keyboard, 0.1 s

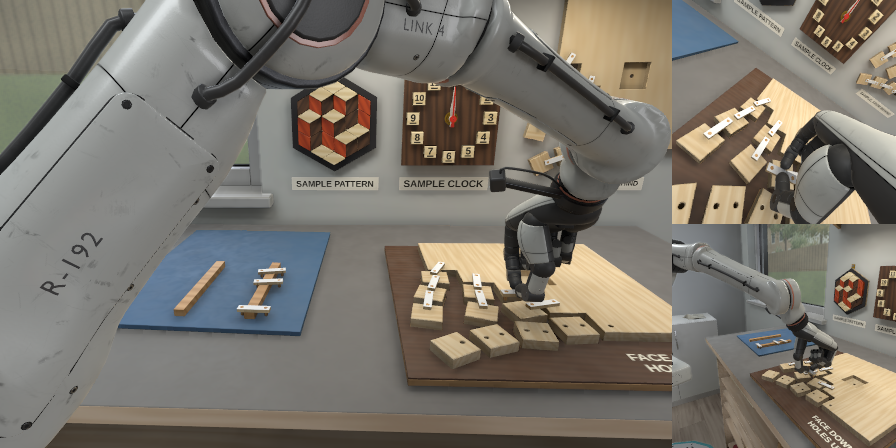R 292 322 592, -3 100 -4, 12 4 99, 0, tips 24 50 155, 26 79 157, 9 63 90, -14 60 80, -31 59 72. Base. Camera 389, 0 32 95, 100 1 0

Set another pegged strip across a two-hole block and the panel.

> d22 s7 e1
